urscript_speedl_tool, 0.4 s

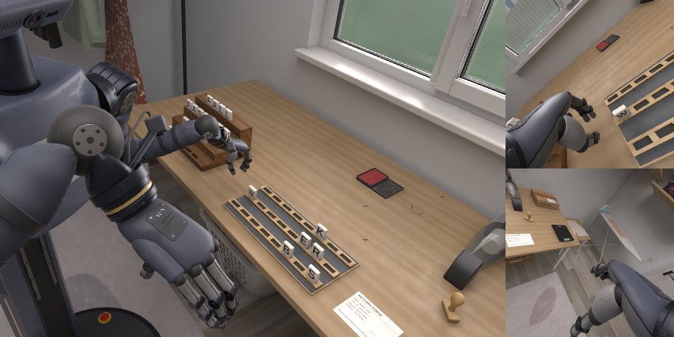R -52 421 329, 0 100 0, 93 0 -36, 96, tips 15 -12 123, 21 106 124, 4 106 125, -13 107 122, -28 104 102. L 10 780 1099, 6 100 3, -80 6 -60, 25, tips 15 -27 125, 24 -67 126, 7 -67 125, -10 -40 66, -22 -39 60. Base. Camera 1646, 4 58 82, 100 -8 0

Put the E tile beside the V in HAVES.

speedl(in_tool([0.000, 0.000, 0.000, 0.00, 0.00, 0.00]), a=5) # right
rq_move(0) # right
set_thumb([0.000, 0.000, 0.000]) # right
set_index([0.000, 0.000, 0.000]) # right
set_middle([0.000, 0.000, 0.000]) # right
set_ring([0.000, 0.000, 0.000]) # right
set_little([0.000, 0.000, 0.000]) # right
speedl(in_tool([0.233, -0.022, 0.004, 0.02, -0.01, 0.02]), a=5) # left
rq_move(189) # left
set_thumb([0.000, 0.000, 0.000]) # left
set_index([0.000, 0.000, 0.000]) # left
set_middle([0.000, 0.000, 0.000]) # left
set_ring([0.000, 0.000, 0.000]) # left
set_little([0.000, 0.000, 0.000]) # left
set_base([0.000, 0.000, 0.000])
